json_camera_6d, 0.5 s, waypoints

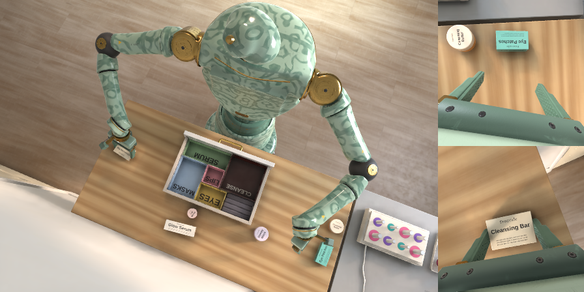R -417 19 1338, -17 51 84, -85 -51 13, 79. L 337 362 1172, 27 48 83, -65 73 -21, 100. Base. Camera 2094, -1 -25 -97
{"right": {"position": [-0.417, 0.019, 1.338], "rotation": [-0.494, 0.695, -0.522, -0.852, -0.506, 0.133], "gripper": 0.079}, "left": {"position": [0.337, 0.362, 1.172], "rotation": [0.710, 0.484, -0.512, -0.650, 0.731, -0.210], "gripper": 0.100}, "base": [0.000, 0.000, 0.000]}

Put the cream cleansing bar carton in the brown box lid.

{"right": {"position": [-0.417, 0.020, 1.338], "rotation": [-0.494, 0.695, -0.523, -0.852, -0.507, 0.130], "gripper": 0.076}, "left": {"position": [0.419, 0.424, 1.182], "rotation": [0.840, 0.323, -0.436, -0.447, 0.868, -0.218], "gripper": 0.100}, "base": [0.000, 0.000, 0.000]}
